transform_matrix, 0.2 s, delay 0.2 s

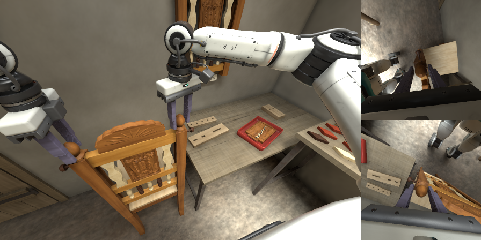R 477 -147 379, 0 0 -100, -31 95 0, 48. L 466 185 378, 0 0 -100, 100 -4 0, 48. Base. Head -20 41. Camera 149 -29 696, 71 -26 -66, -34 -94 0
right matrix: -0.949 -0.314 0.000 0.477 -0.314 0.949 0.003 -0.147 -0.001 0.003 -1.000 0.379; gripper: 0.048
left matrix: 0.043 0.999 0.000 0.466 0.999 -0.043 -0.003 0.185 -0.003 0.000 -1.000 0.378; gripper: 0.048
base: 0.000 0.000 0.000
head: -0.350 0.722

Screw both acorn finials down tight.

right matrix: -0.789 -0.615 0.006 0.476 -0.615 0.789 0.002 -0.147 -0.006 -0.002 -1.000 0.379; gripper: 0.024
left matrix: -0.291 0.957 0.000 0.466 0.957 0.291 -0.005 0.185 -0.005 -0.001 -1.000 0.379; gripper: 0.024
